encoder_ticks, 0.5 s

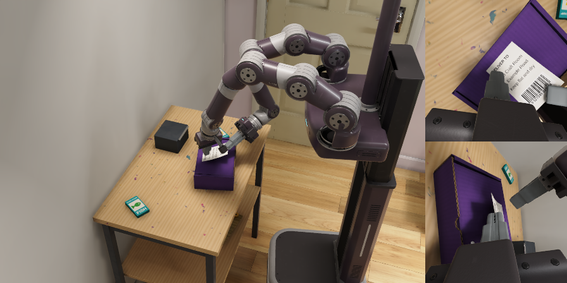R joints -9 71 26 108 -29 -87 -84, 434 -20 125, 69 60 -41, 51 1 86, 0. L joints -13 59 12 85 -128 -17 86, 521 27 130, 15 -27 -95, -84 -54 1, 0. Torso joints 857. Base. Camera 318 1453 1403, 9 -76 -65, -99 -11 -1
1946,2856,2346,3272,1716,1054,1091,0,1894,2722,2189,3019,597,1860,3029,0,857,0,0,2048

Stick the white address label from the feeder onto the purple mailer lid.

1945,2916,2353,3217,1717,1044,1086,0,1835,2796,2155,2973,573,1873,3107,0,857,0,0,2048
